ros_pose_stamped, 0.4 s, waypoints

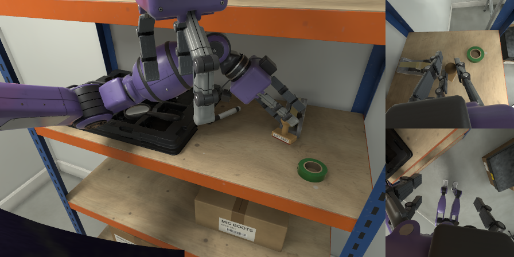R 479 91 286, 0 0 -100, 0 -100 0, 128. L 792 236 101, 65 -38 -66, -50 -87 1, 26. Camera 388 -208 445, 27 78 -56, 94 -35 -4
right_pose: {position: {x: 0.4794, y: 0.0911, z: 0.2860}, orientation: {x: 1.000, y: 0.000, z: 0.000, w: 0.000}}
right_gripper: {position: 0.1279}
left_pose: {position: {x: 0.7917, y: 0.2364, z: 0.1009}, orientation: {x: 0.880, y: -0.235, z: 0.398, w: 0.109}}
left_gripper: {position: 0.0265}

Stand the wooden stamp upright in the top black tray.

right_pose: {position: {x: 0.4795, y: 0.0911, z: 0.2860}, orientation: {x: 1.000, y: 0.000, z: 0.000, w: 0.000}}
left_pose: {position: {x: 0.7341, y: 0.3828, z: 0.1211}, orientation: {x: 0.867, y: -0.290, z: 0.381, w: 0.137}}
left_gripper: {position: 0.0179}
